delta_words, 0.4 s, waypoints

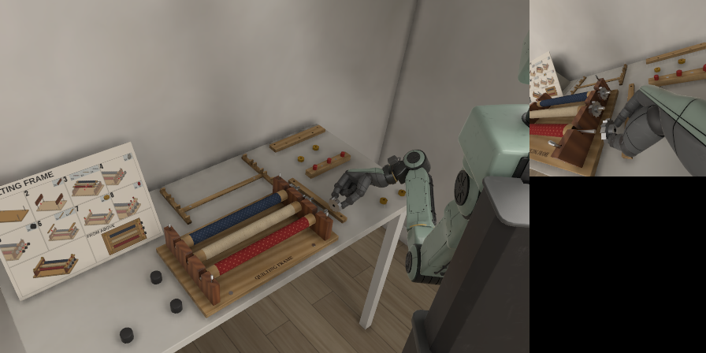R 278 981 1091, -61 56 -56, -58 16 80, 6, tips 19 40 148, 21 76 150, 8 54 75, -14 51 67. Base. Camera 1871, 2 63 78, 100 -4 0

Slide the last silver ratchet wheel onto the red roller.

R left 14 down 1 near 16 tipnear 3 tipleft 3 close 5t502505499i501495499m500500500r500501500 B500500500
